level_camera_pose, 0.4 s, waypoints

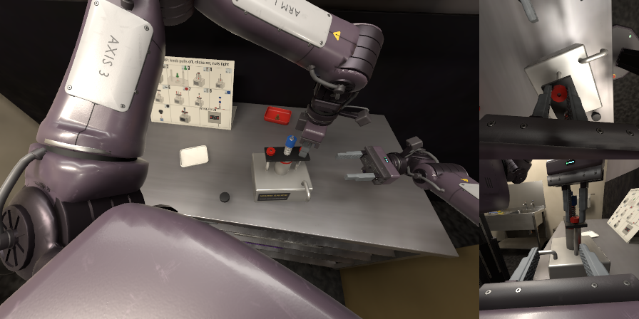R 313 427 287, -100 3 -2, -2 0 100, 64. L 192 397 327, 0 100 0, -43 0 -90, 23. Base. Camera 608, 0 81 59, 100 0 0
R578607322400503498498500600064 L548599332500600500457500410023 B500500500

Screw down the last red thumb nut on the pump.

R578607322400503497497500600064 L548599332500600500403500476012
